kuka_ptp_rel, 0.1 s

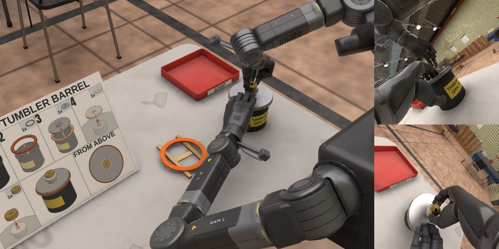R joints 127 15 -120 90 92 -97 138, 546 -137 143, 0 0 -100, 31 -95 0, 27, tips 17 24 124, 23 66 124, 6 68 124, -10 40 64, -21 39 58. L joints 57 33 -70 108 -2 -8 55, 501 -83 85, 40 -69 -60, -29 53 -80, 60, tips 15 -9 125, 21 -84 125, 4 -85 125, -13 -85 122, -27 -87 109. Torso joints 168. Base. Camera -256 828 1062, 56 -50 -66, -66 -75 1

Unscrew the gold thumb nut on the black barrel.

R: PTP_REL {A1 0.54, A2 3.74, A3 0.36, A4 4.56, A5 -5.03, A6 5.05, A7 -8.55}
R: GRIP(12.3)
R: SET_index({index_x -0.1, index_y -1.1, index_z 0.7})
R: SET_middle({middle_x 0.0, middle_y -1.4, middle_z 0.4})
R: SET_ring({ring_x 0.0, ring_y 0.0, ring_z -1.2})
R: SET_little({little_x -0.1, little_y 1.1, little_z -1.7})
L: GRIP(45.3)
